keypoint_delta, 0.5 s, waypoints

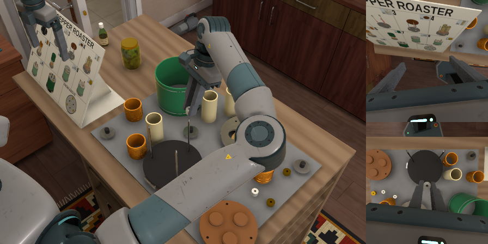R 14 800 761, -23 96 -15, -55 0 84, 20. L -452 759 998, 0 100 0, 84 0 -54, 128. Base. Camera 1056, -1 75 66, 100 1 0

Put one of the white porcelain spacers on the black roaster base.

R499643500495499504501499497 L500500500 B500500500
